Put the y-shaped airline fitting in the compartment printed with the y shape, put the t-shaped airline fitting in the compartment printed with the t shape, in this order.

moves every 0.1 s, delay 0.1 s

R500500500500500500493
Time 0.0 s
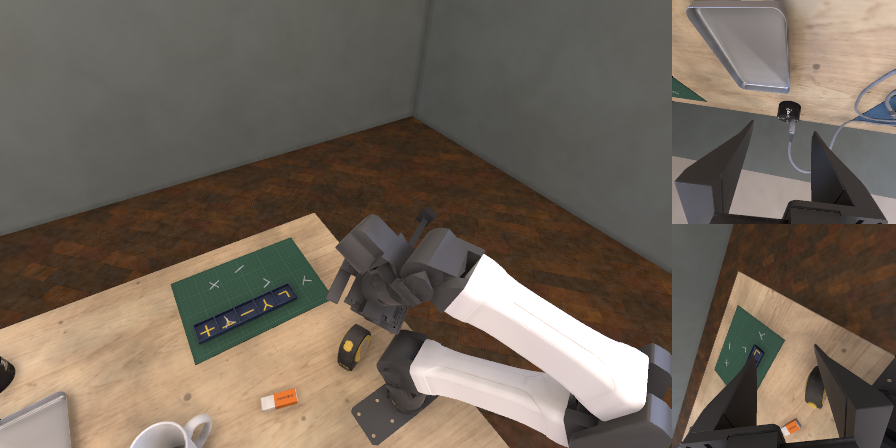C543 R515627361481581555587539472075 L365635287480573565405502469075

R497500500500501501500
R492501500499502502492
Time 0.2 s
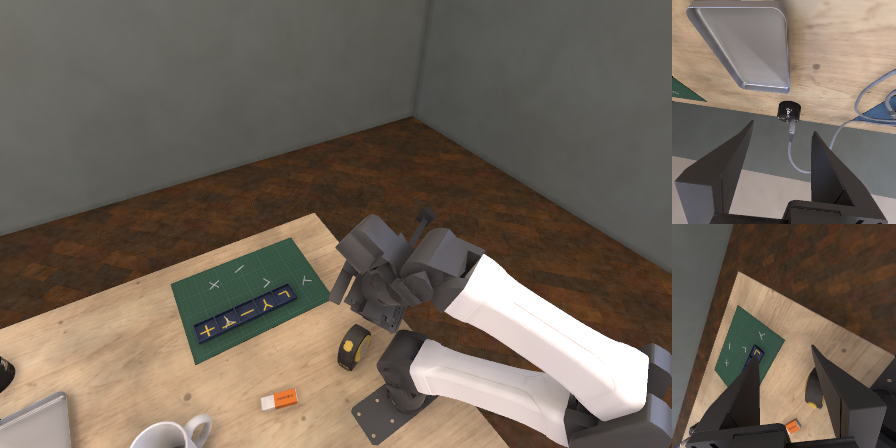C543 R515627361481581555587540471068 L365635287480573565405502469075

R481502499498505504500
R469503498497510507493
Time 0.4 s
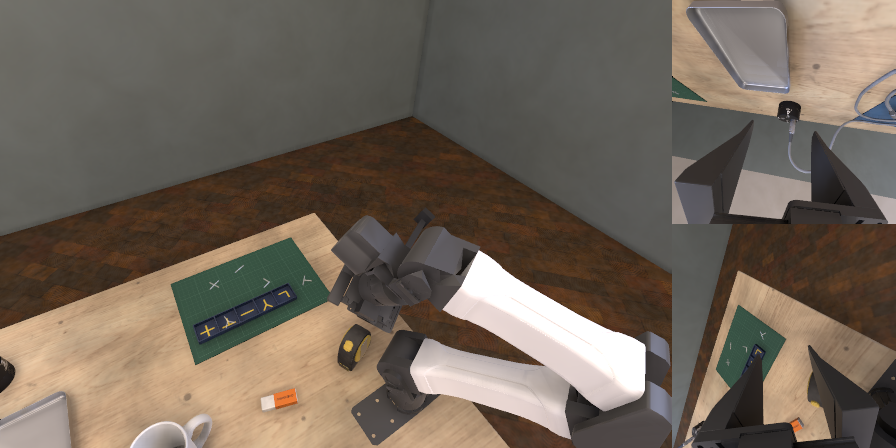C543 R513628361481582554586541469060 L365635287480573565405502469075

R456503498495516512500
R448505498493522517492
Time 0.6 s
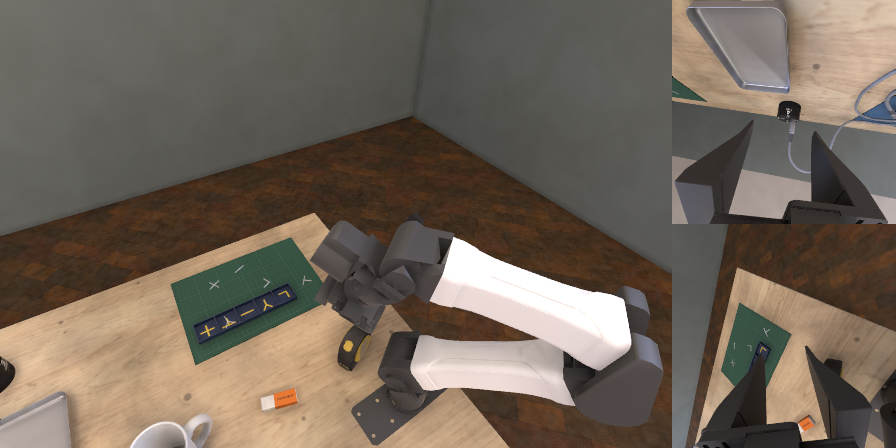C543 R505629360480582554579545460053 L365635288480573565405502469075

R443508498491527520500
R442509498489530522493
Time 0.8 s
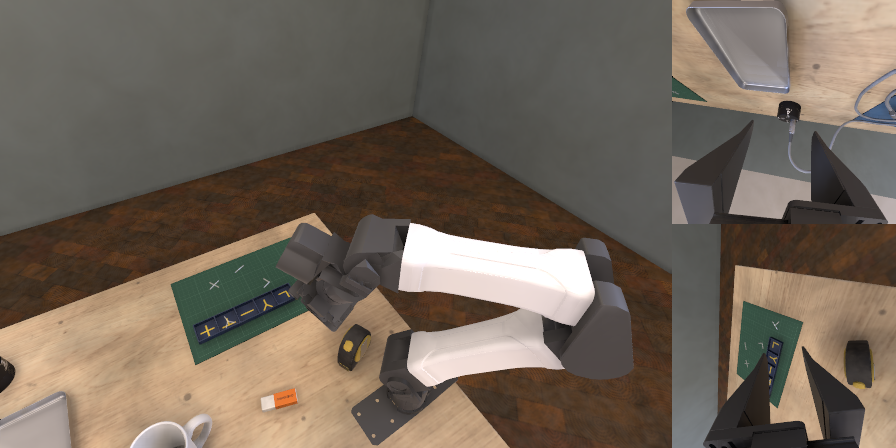C543 R495630360479582553565552445045 L365635287480573565405502469075

R443511498488532522500
R445513498487532522493
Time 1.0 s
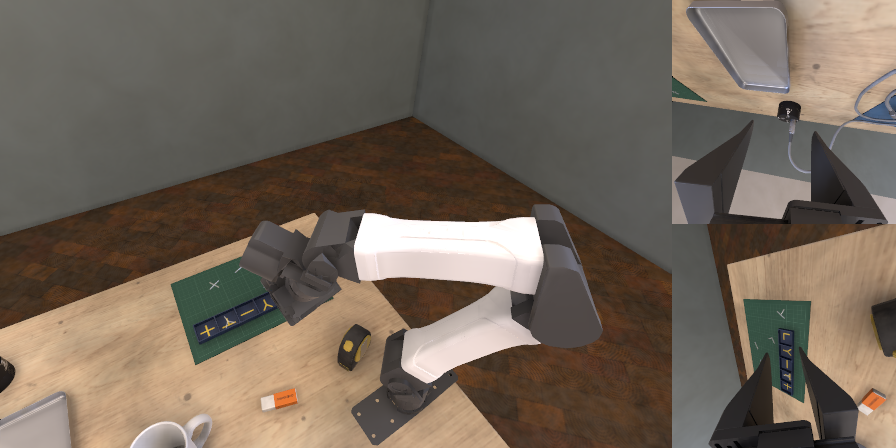C543 R484632360477583551544556430038 L365635287480573565405502469075

R448514498487532523500
R449513498486532523492
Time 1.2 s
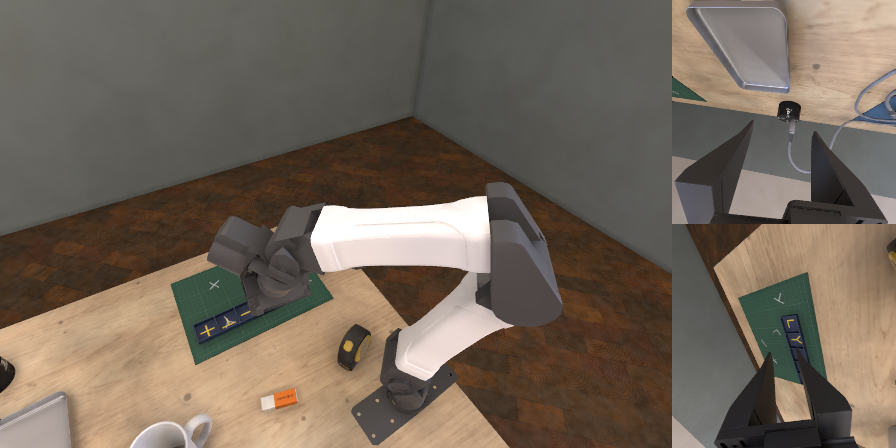C543 R474634360476584549520554418031 L365635287480573565405502469075

R453514498486532522500
R456515499486533522493
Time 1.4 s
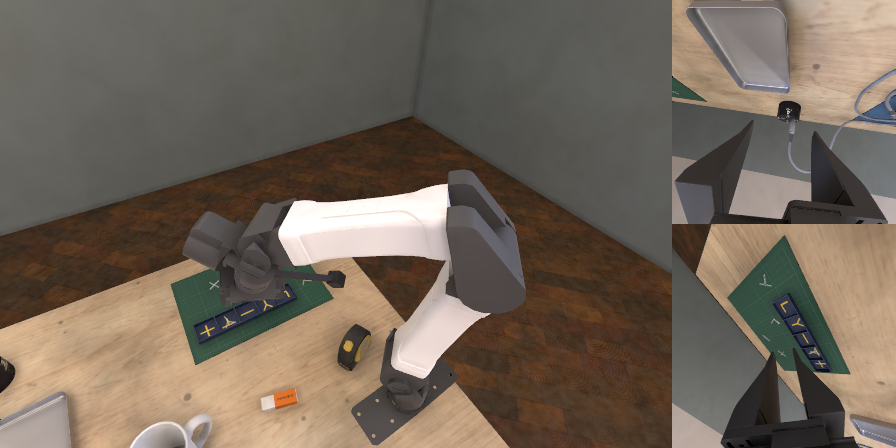C543 R465637359474584547494547412023 L365635287480573565405502469075

R459517499485533521500
R460518498485533521500
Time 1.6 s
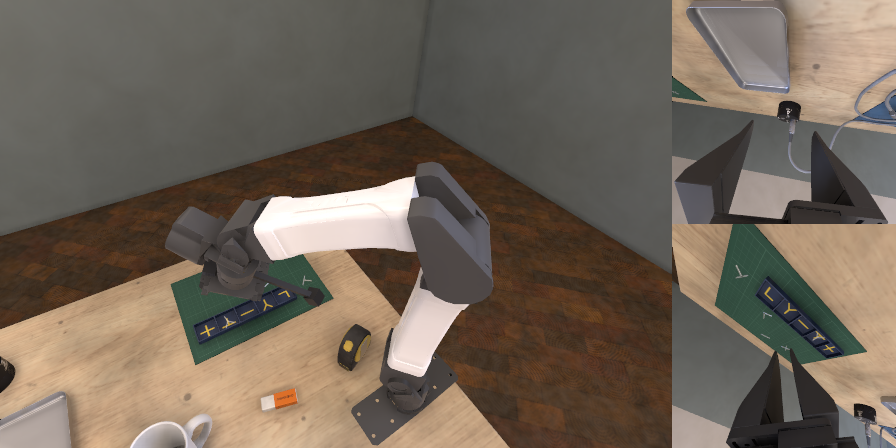C543 R458640359472585545470537412016 L365635287480573565405502469075

R463521498485533520500
R467523499485532519500
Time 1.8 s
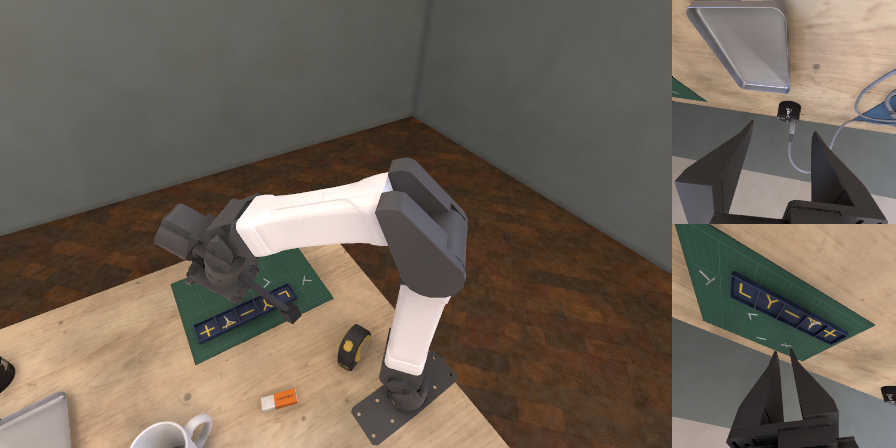C543 R451644359470585544447523418016 L365635287480573565405502469075

R474525500487527516500
R480524500489522513500
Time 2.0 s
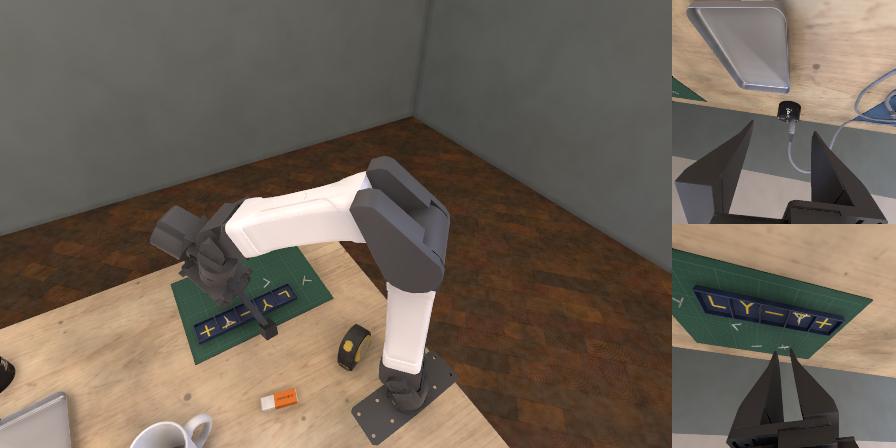C543 R446648359469585542431510429016 L365635287480573565405502469075

R487520500493514509500
R494514500
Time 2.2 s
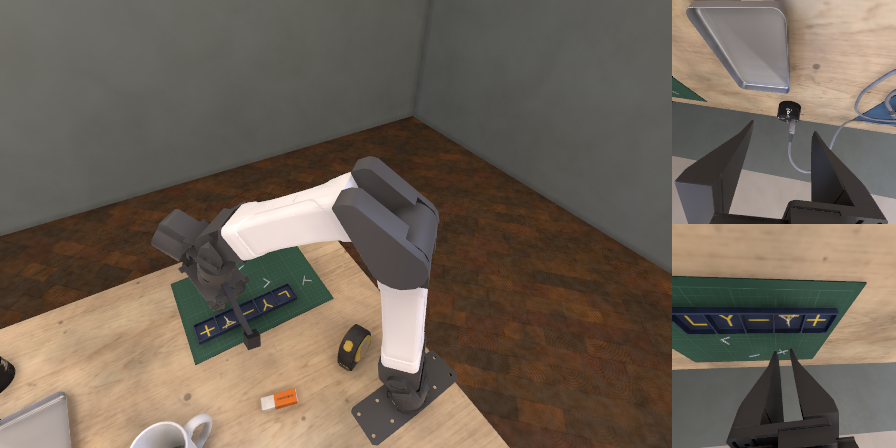C543 R443652359467585541423501436016 L365635287480573565405502469075

hold
R500505500
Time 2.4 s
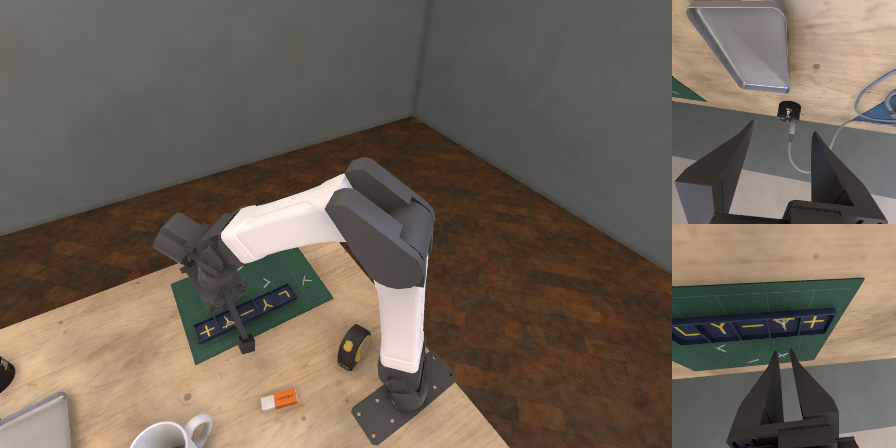C543 R443653359467585541422500437016 L365635287480573565405502469075

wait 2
R500504499
R497508497
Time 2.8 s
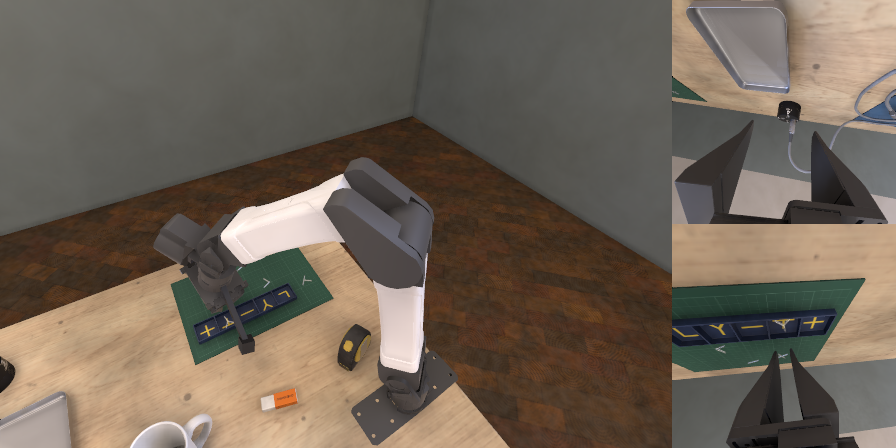C543 R442653359467585541422500437016 L365635287480573565405502469075

R495512495499501500500
R496516495
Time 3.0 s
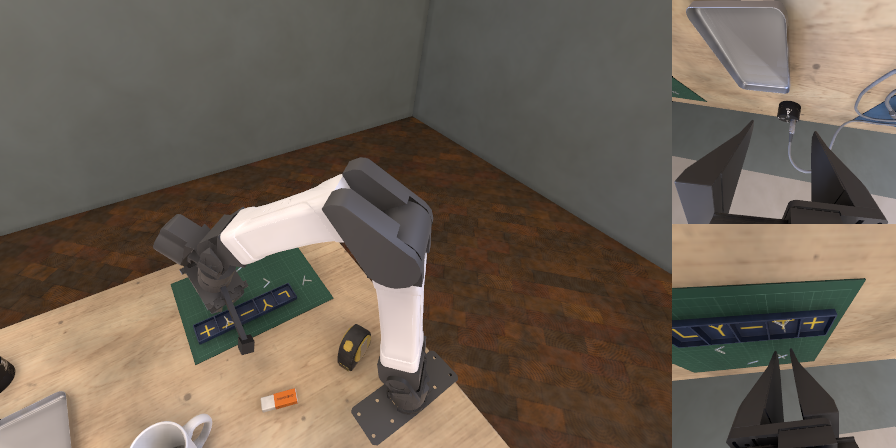C543 R442654358467585541422500437016 L365635287480573565405502469075

R498517497
R500516499
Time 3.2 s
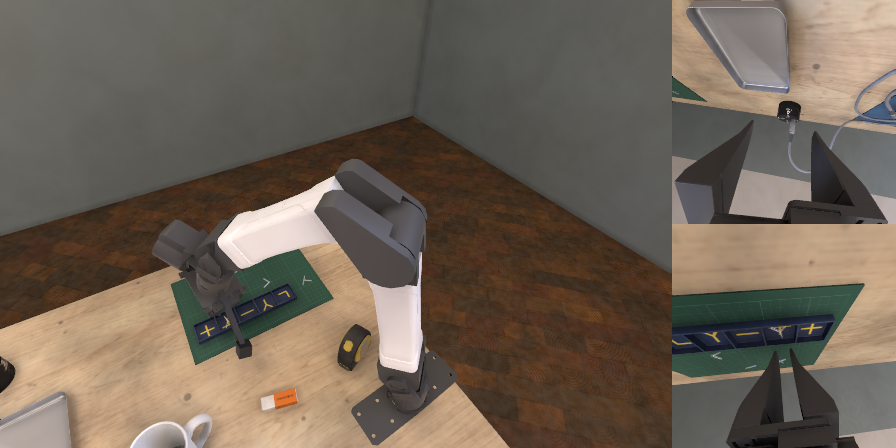C543 R441657357467585540422500438016 L365635287480573565405502469075

R500514499
R500511500
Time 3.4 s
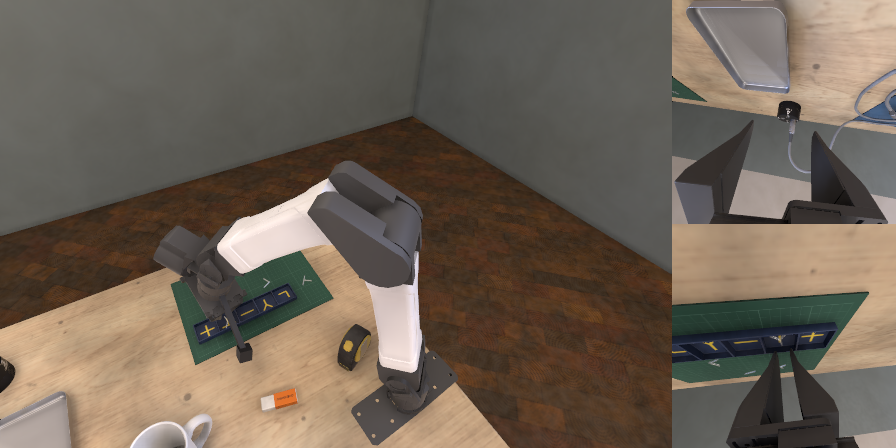C543 R441660357467585540422499437016 L365635287480573565405502469075

R500509500
R499507499
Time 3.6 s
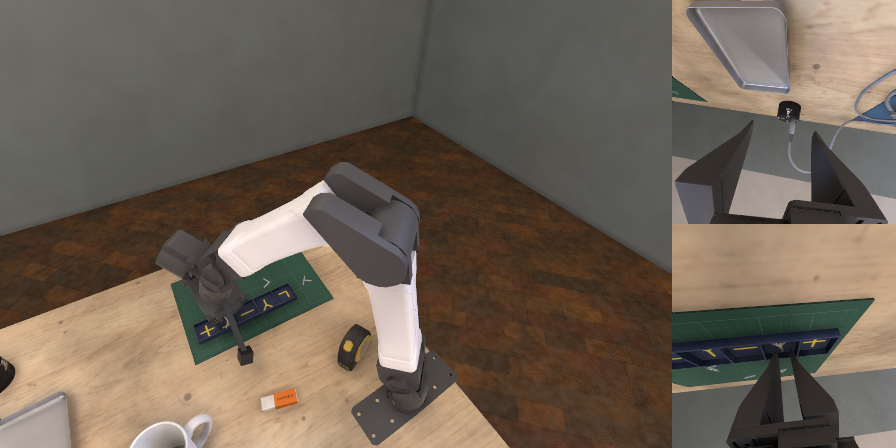C543 R441661358467585541422499438016 L365635287480573565405502469075

hold
R501505500500500499490
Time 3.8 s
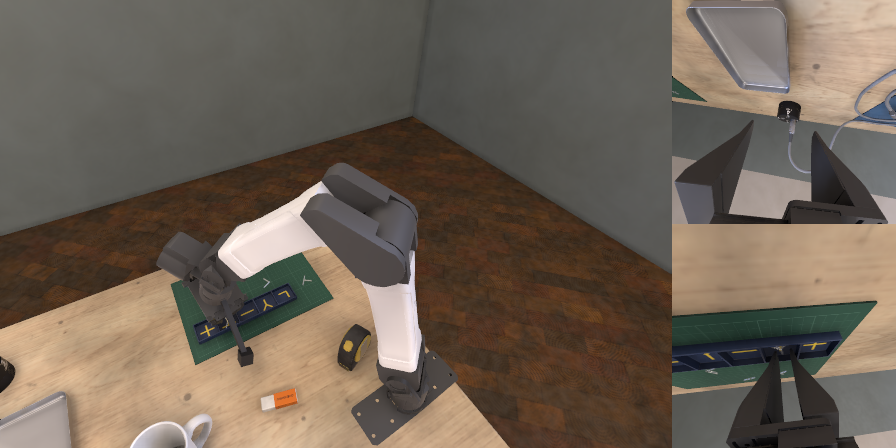C543 R441662357467585541422499437016 L365635287480573565405502469075

hold
hold
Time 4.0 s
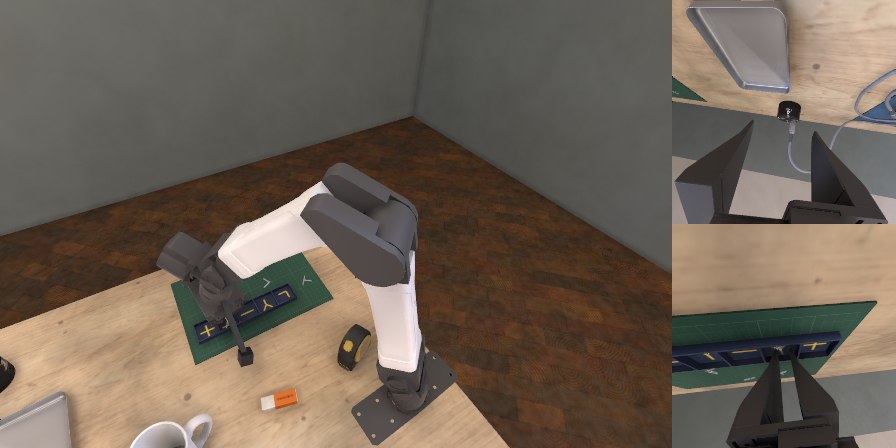C543 R441662358467585541422500438004 L365635287480573565405502469075

R500505499500500500497
hold
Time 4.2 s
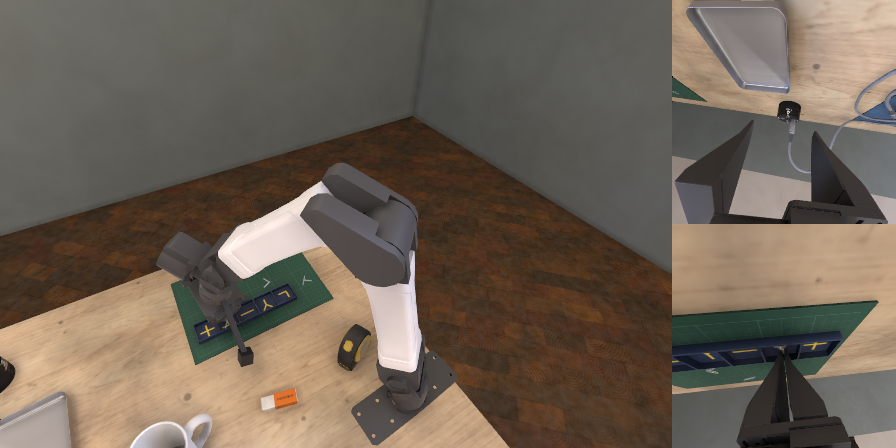C543 R441662358467585541422499437003 L365635287480573565405502469075

R501505499
R502505498499500499508
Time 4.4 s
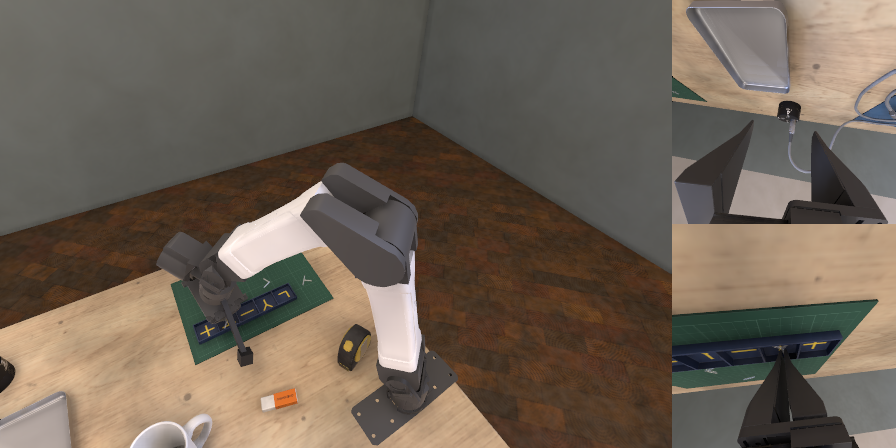C543 R440662358466585541422499438003 L365635287480573565405502469075

R502501499
R502497499
R502490499
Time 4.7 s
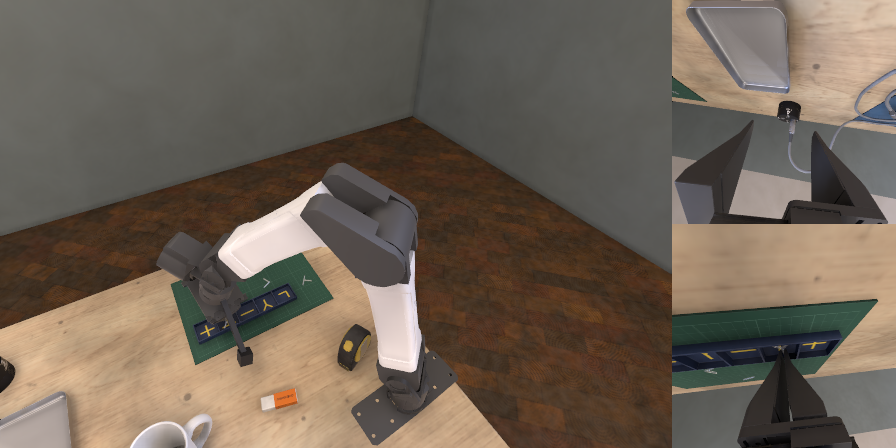C543 R441662358467585541422499438003 L365635287480573565405502469075

R503483502500500499500
R510478509
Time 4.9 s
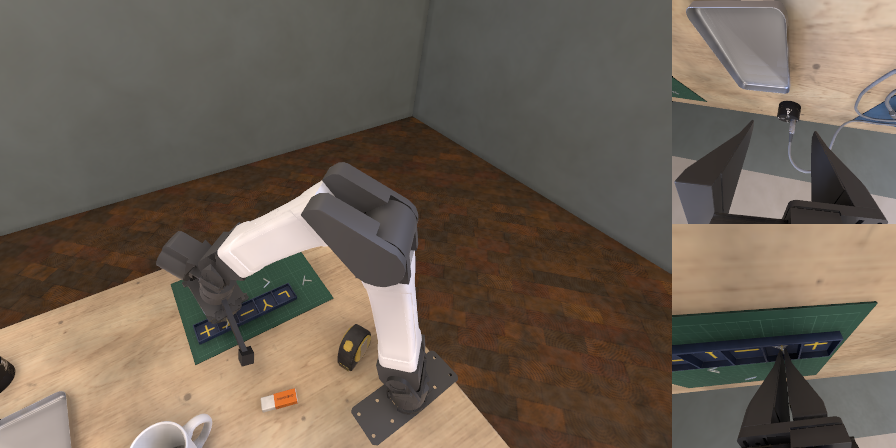C543 R442660358468586540422500438003 L365635287480573565405502469075

R520479516500500501500
R531483522
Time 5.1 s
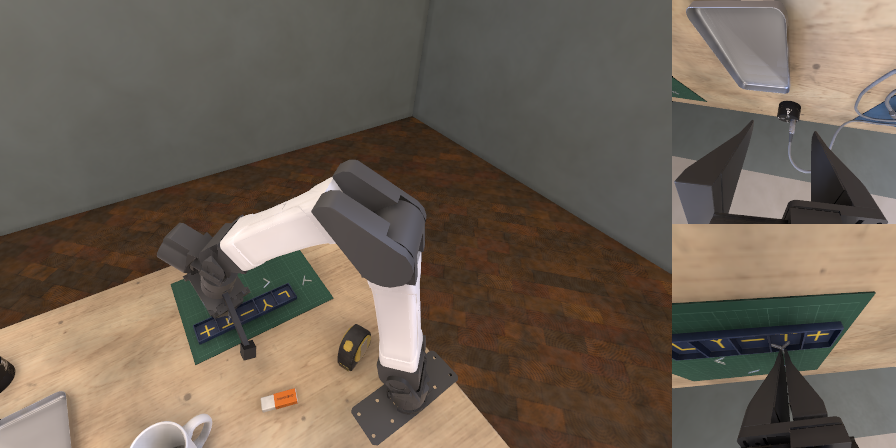C543 R445656361468586541422500438003 L365635287480573565405502469075

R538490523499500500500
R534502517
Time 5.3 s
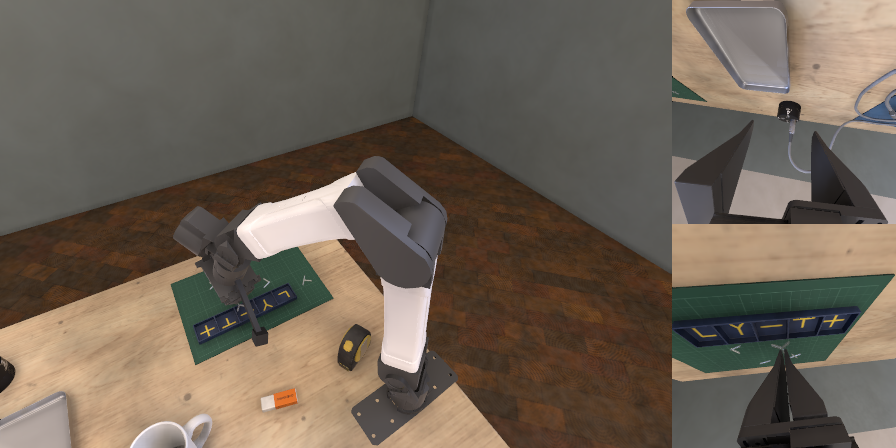C543 R452653365467585541421500438003 L365635287480573565405502469075

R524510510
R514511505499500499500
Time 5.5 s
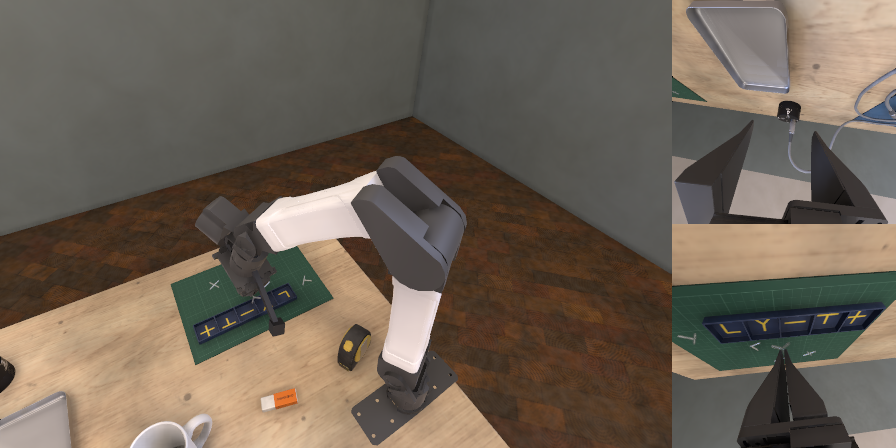C543 R457655367468586540421500438003 L365635288480573565405502469075

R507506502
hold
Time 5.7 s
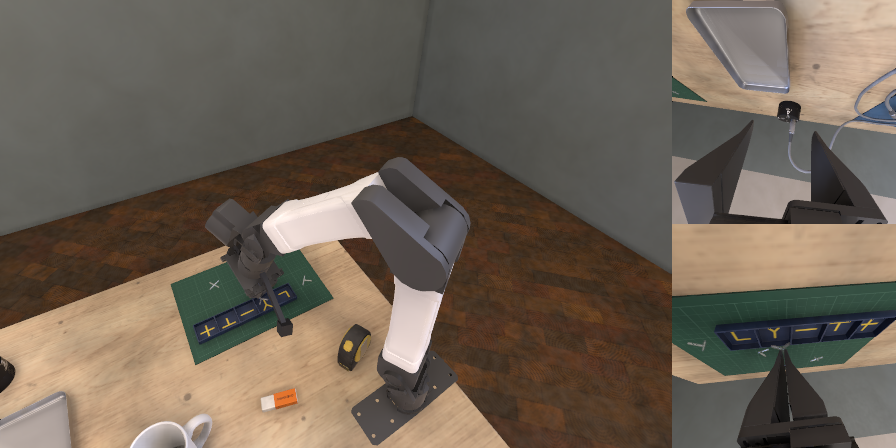C543 R458657368469586540421500438003 L365635287480573565405502469075

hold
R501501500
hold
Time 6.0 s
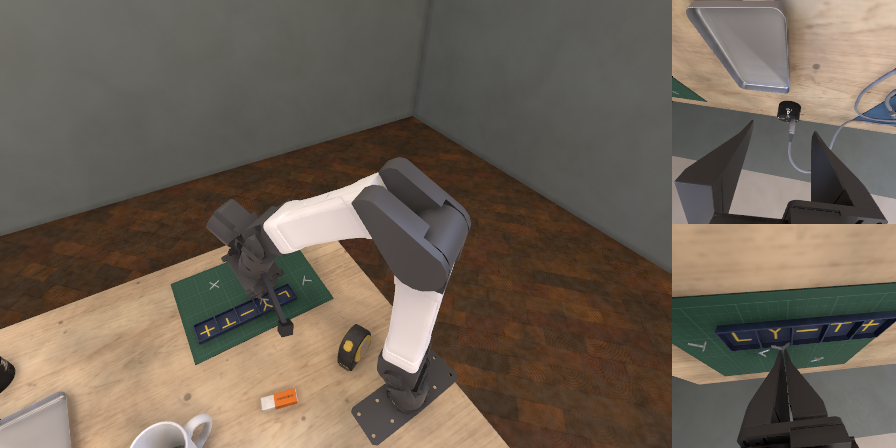C543 R458657368469586540421500438003 L365635287480573565405502469075

hold
hold
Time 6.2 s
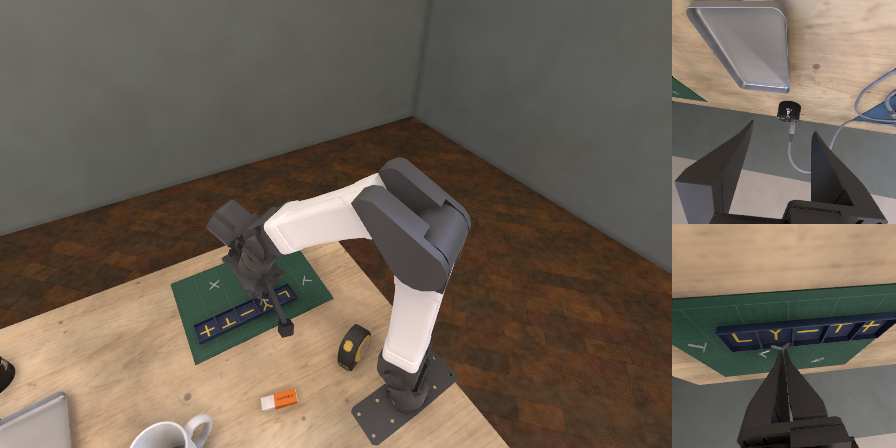C543 R458657368469586540421500438003 L365635287480573565405502469075

R502501502
R504504503500500500500
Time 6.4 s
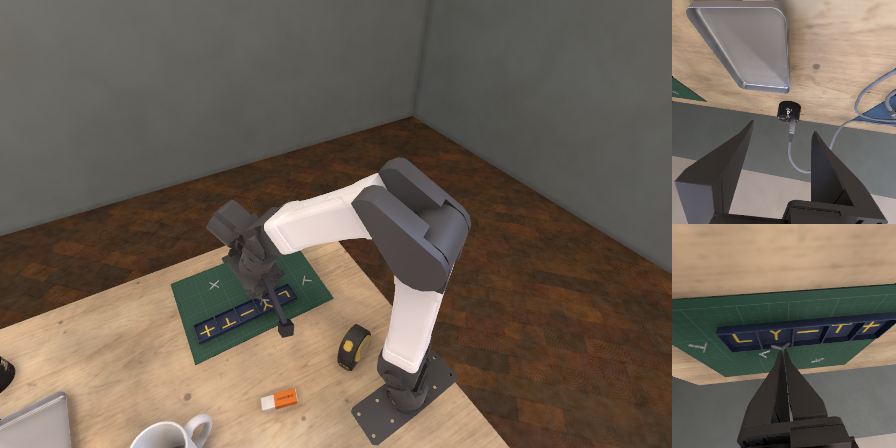C543 R459657368469586540421500438003 L365635287480573565405502469075

R504510503
R502514501
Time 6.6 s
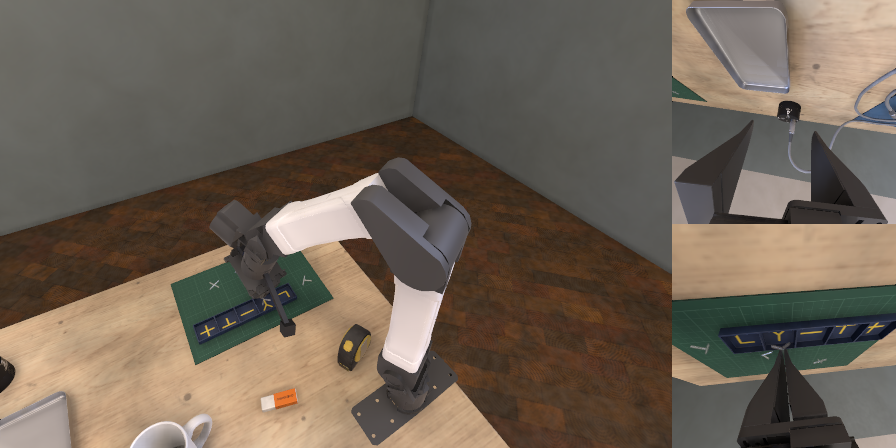C543 R460659369469586540421500439003 L365635287480573565405502469075

R501515500
R501513499500500500510
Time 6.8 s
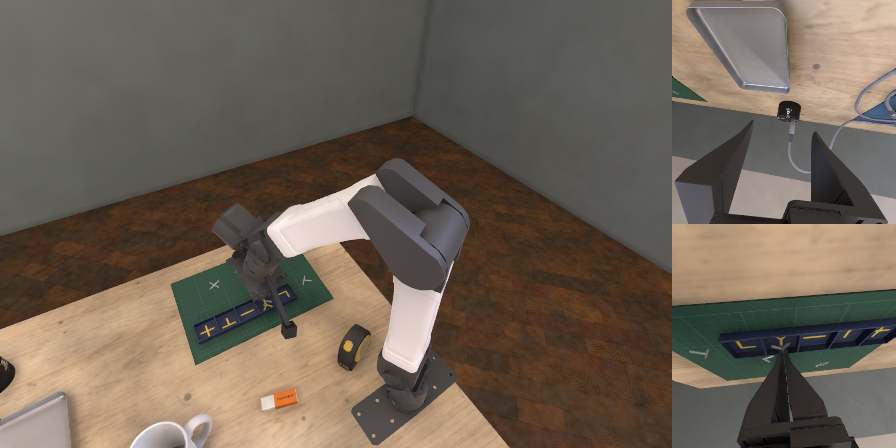C543 R460661369469586540421500439003 L365635287480573565405502469075

hold
hold
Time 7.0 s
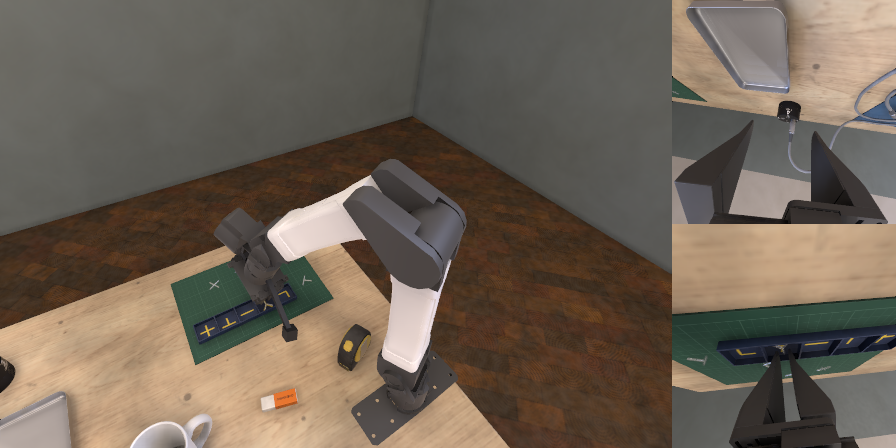C543 R460662369469586541421500439013 L365635287480573565405502469075

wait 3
R502499500
R502495500499499499500
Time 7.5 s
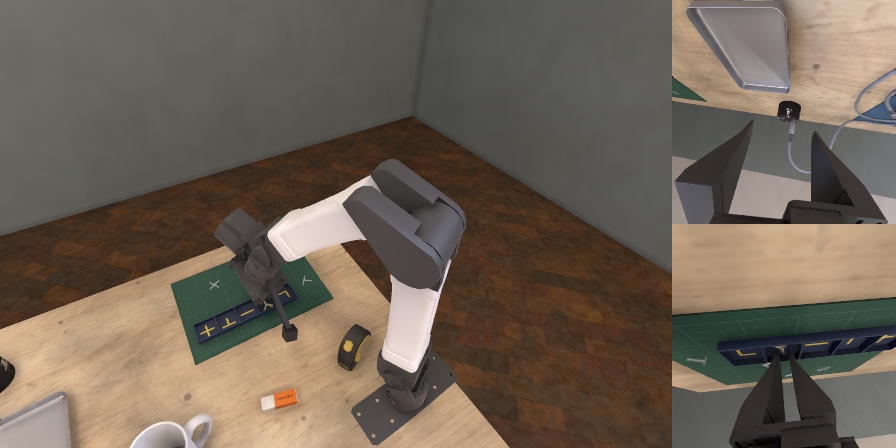C543 R460662369469586540421500439013 L365635287480573565405502469075

R505489501499495499500
R507483505499490499506
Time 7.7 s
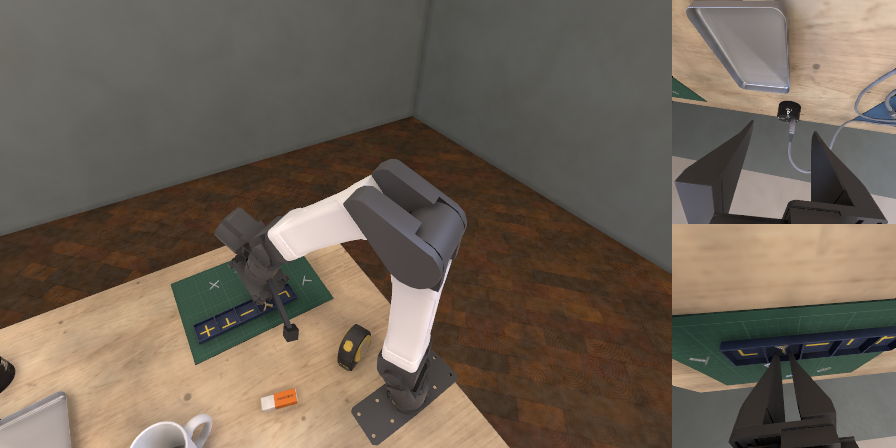C543 R461661368469587539422501437013 L365635287480573565405502469075

R514480512499482499500
R522482517498475498500
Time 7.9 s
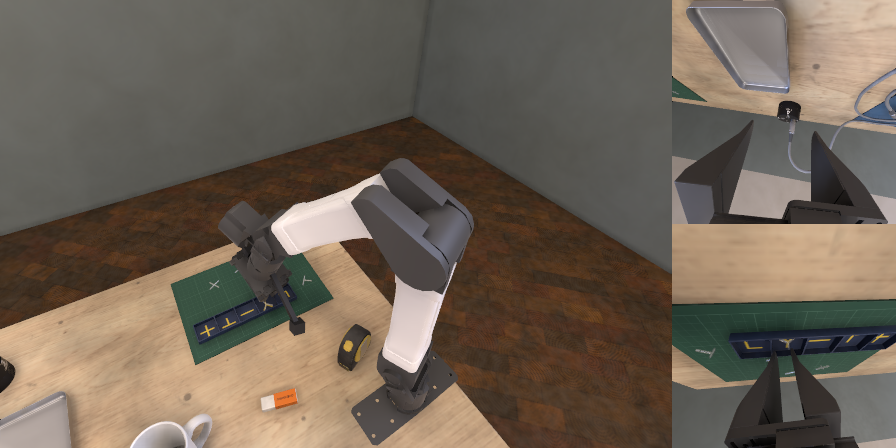C543 R463658370467588535429501430019 L365635287480573565405502469075

R532486521498469498500
R536490523498467499500
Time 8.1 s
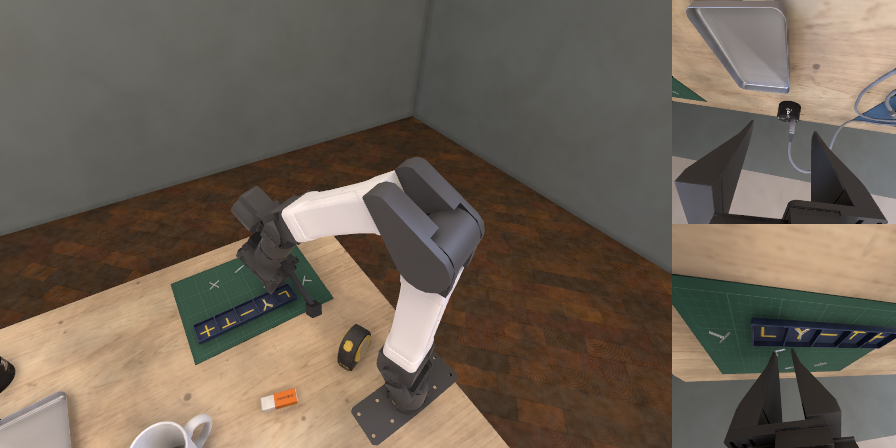C543 R469656374462589527444501417019 L365635287480573565405502469075

R535495522499467502500
R531499520500469503500
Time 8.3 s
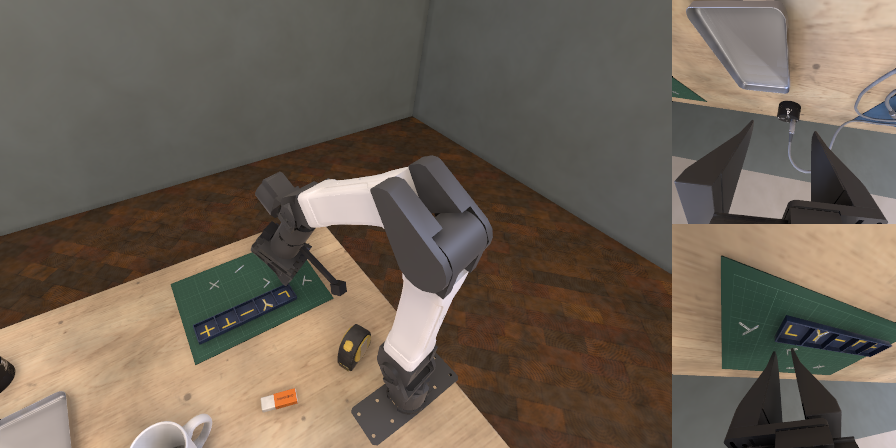C543 R476655378458589517463500407019 L365635287480573565405502469075

R523505515500474503500
R515509511500481503500
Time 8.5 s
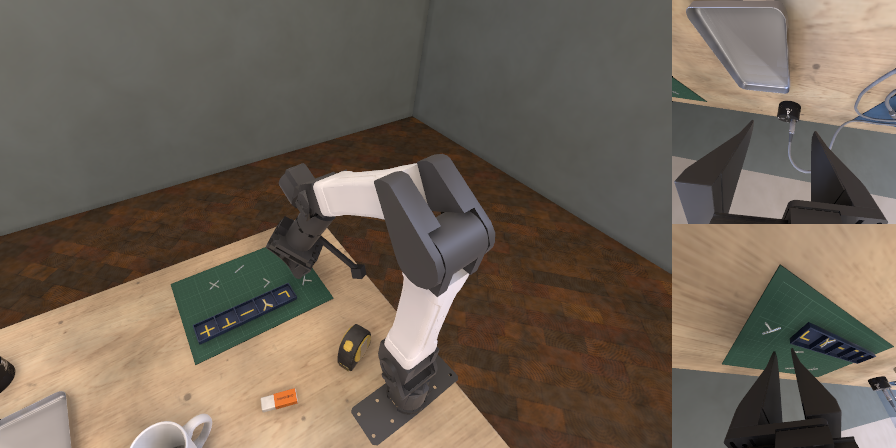C543 R481655381454588509480500402019 L365635287480573565405502469075

R508509505500489502500
R502505502
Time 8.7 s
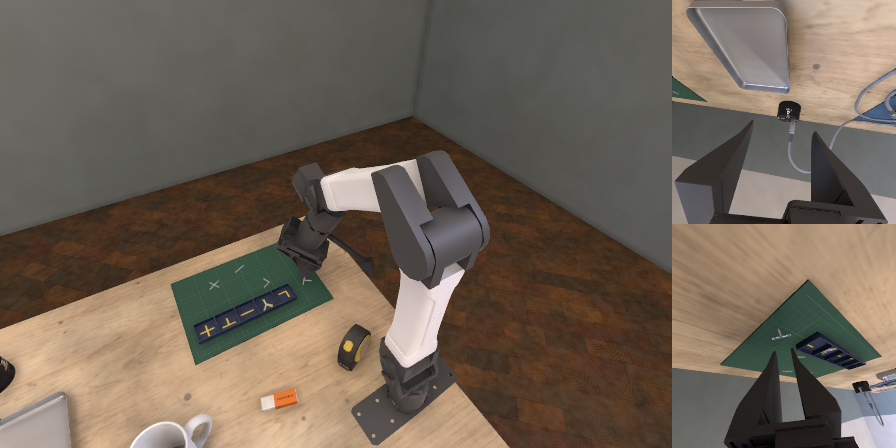C543 R483657383452587505489500401019 L365635287480573565405502469075

R500503500
R501503499
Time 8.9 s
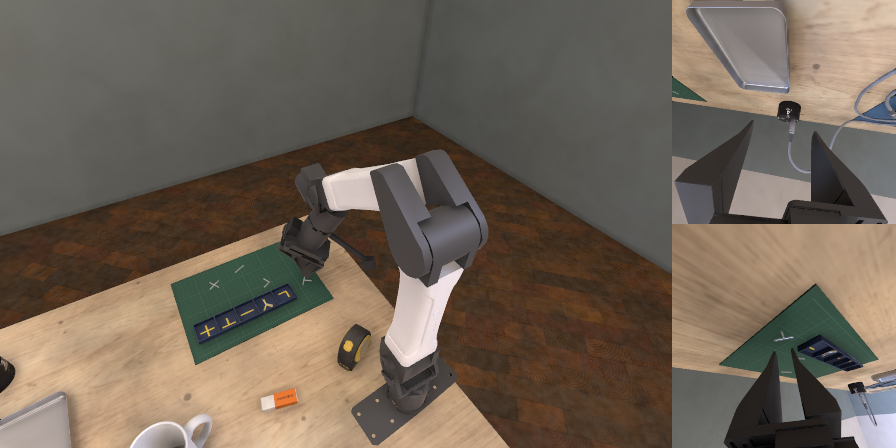C543 R483657383451587505490500401019 L365635287480573565405502469075

hold
hold
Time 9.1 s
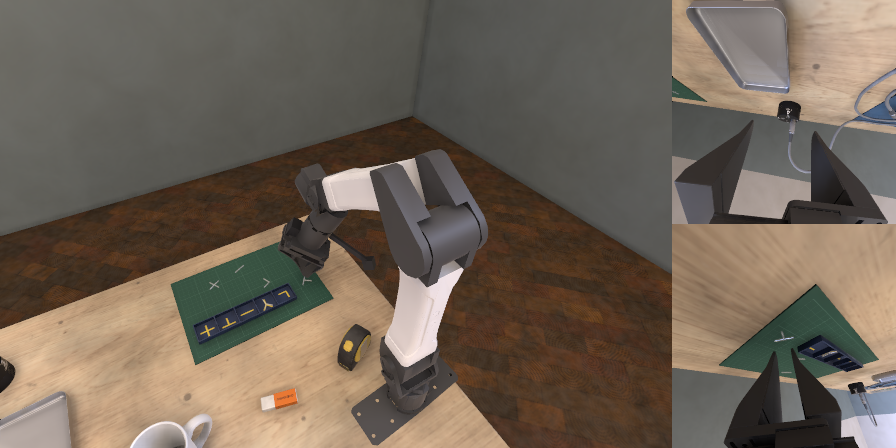C543 R483657383452587505489500401019 L365635287480573565405502469075

hold
R500504498
R501507498
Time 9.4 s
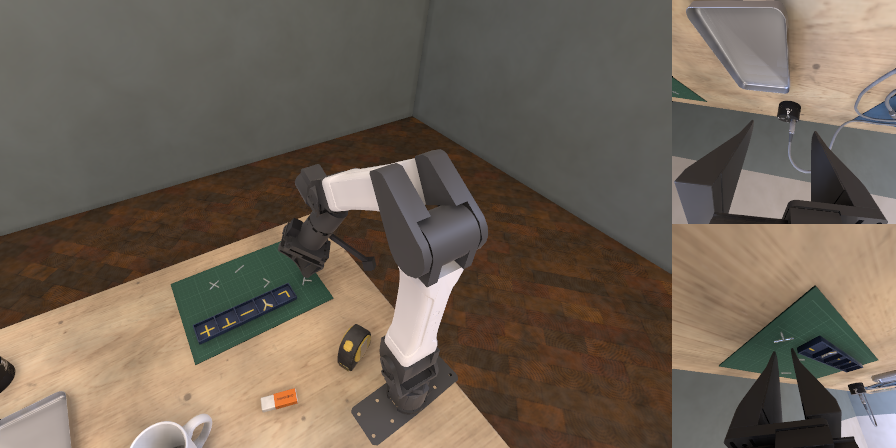C543 R483658383452587505489500401019 L365635287480573565405502469075

R502512498
R500515499
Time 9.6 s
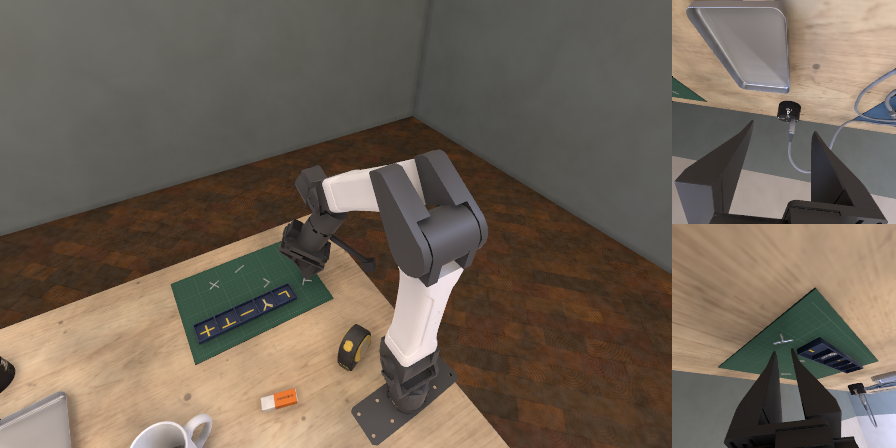C543 R483659382452587505489500401019 L365635287480573565405502469075

R500515499
R500512499
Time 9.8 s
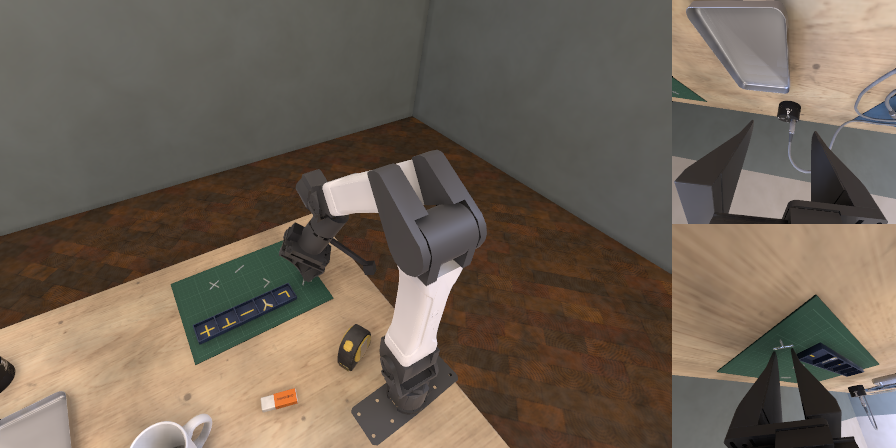C543 R483662382452587505489500401019 L365635287480573565405502469075

R500508499
hold
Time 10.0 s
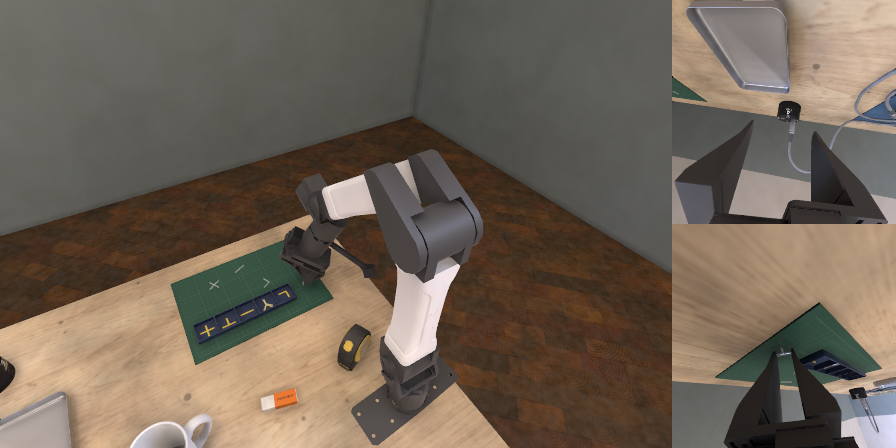C543 R483663382452587505489500401019 L365635287480573565405502469075

R499505499500500500487
hold
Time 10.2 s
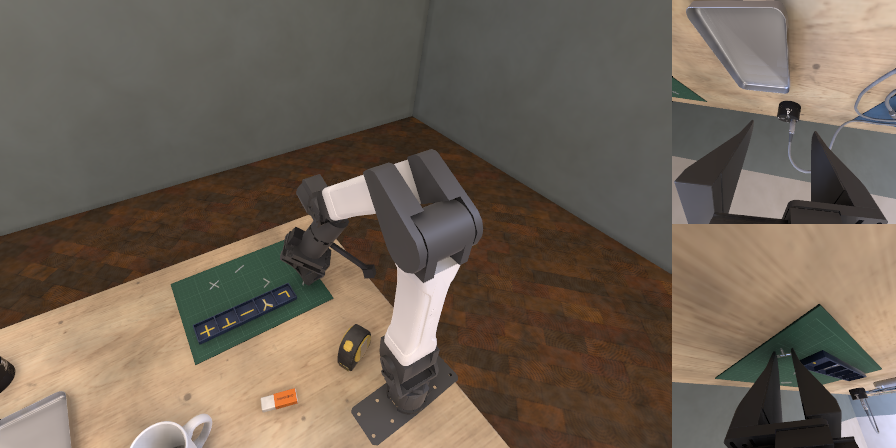C543 R483663382452587505490500401019 L365635287480573565405502469075

hold
R501505501500500500497
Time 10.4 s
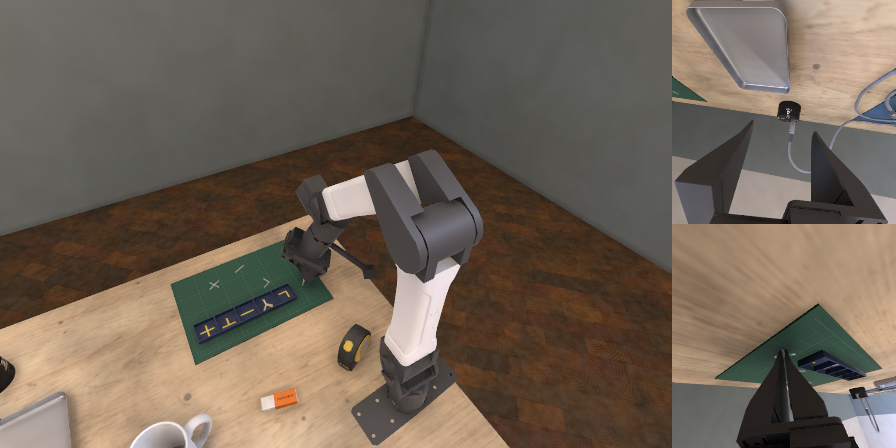C543 R483663382451587505489500401003 L365635287480573565405502469075

hold
hold
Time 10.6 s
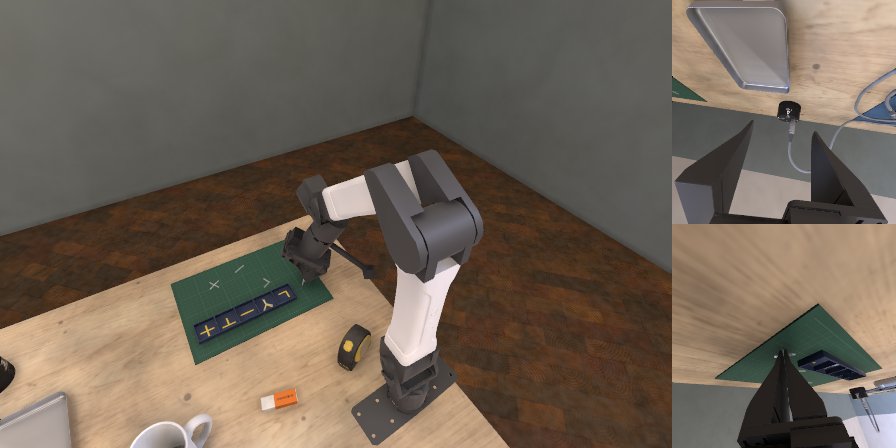C543 R483663382451587505489500401003 L365635287480573565405502469075

R500503500500499500508
R500498501
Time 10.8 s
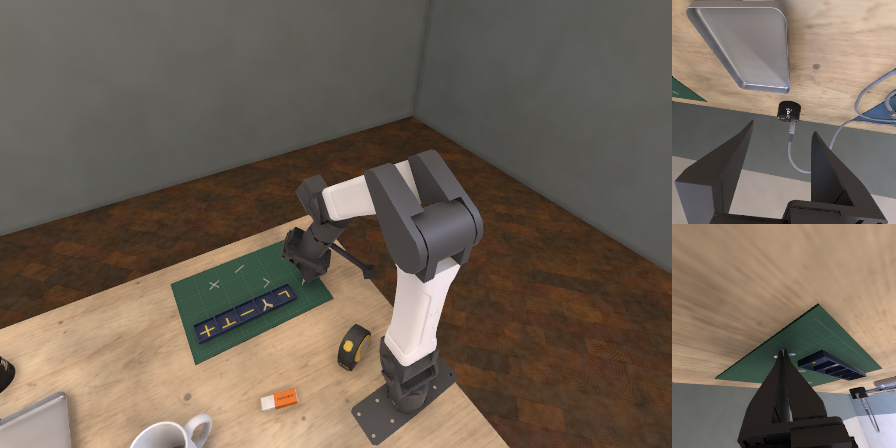C543 R483663382451587505489500401003 L365635287480573565405502469075

R498493500
R495486499500501500500
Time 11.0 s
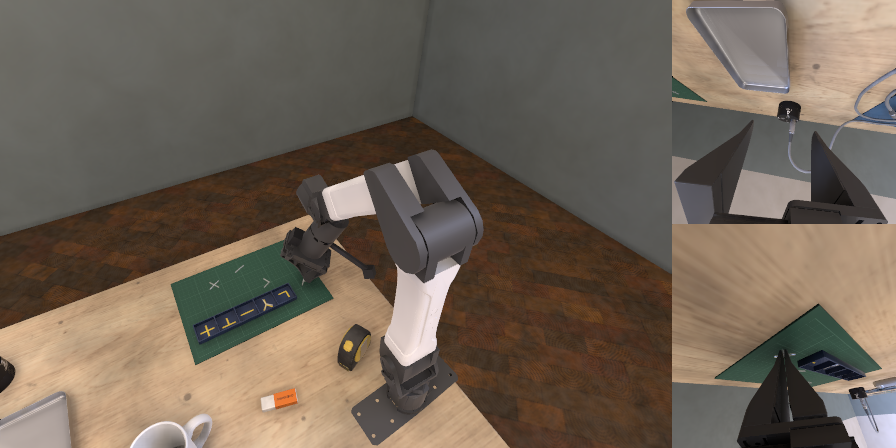C543 R483663382452587505490499401003 L365635287480573565405502469075

R487481495501503500500
R474478486502505501500
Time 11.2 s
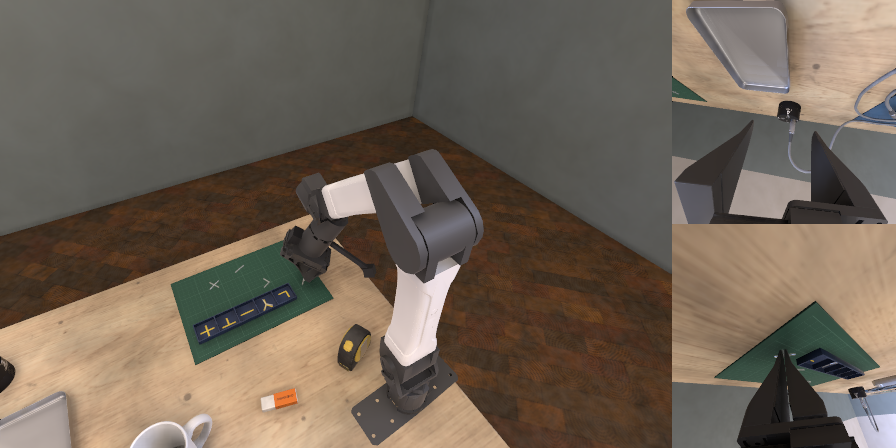C543 R482661381452588504489499401003 L365635287480573565405502469075

R463479477501506501500
R457483471501507501500
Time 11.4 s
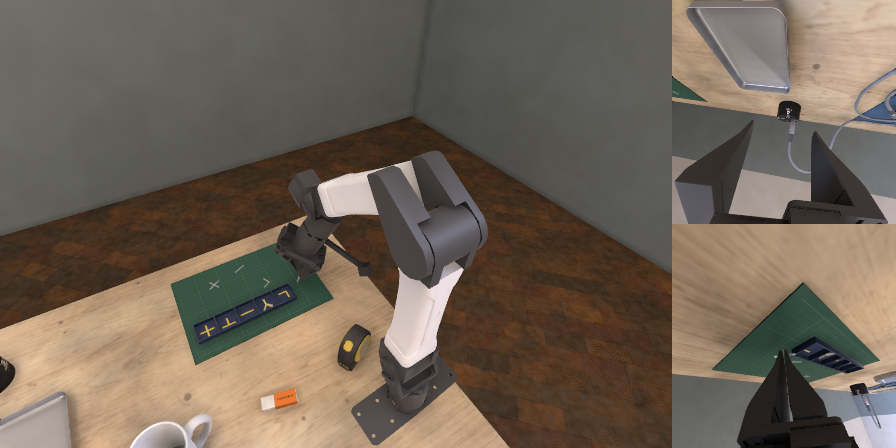C543 R477657378452587507486500401003 L365635287480573565405502469075

R454487469501507501500
R452491468501507501500
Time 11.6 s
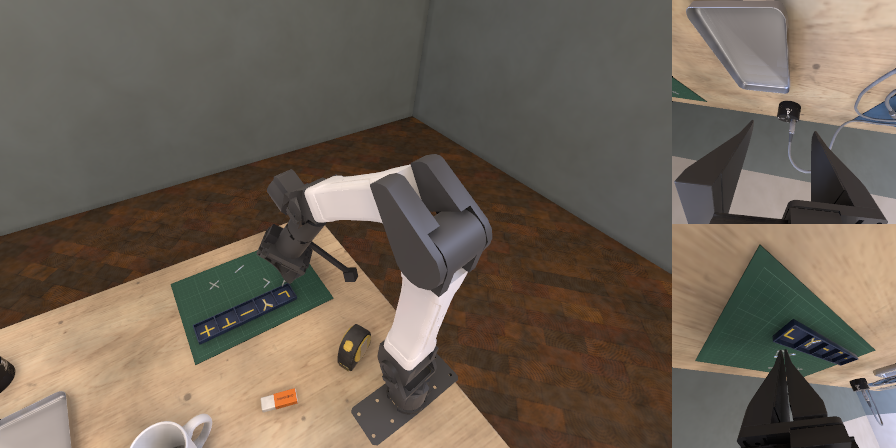C543 R469654373452587509481500402003 L365635287480573565405502469075

R451494468501508501500
R451499468501508501500
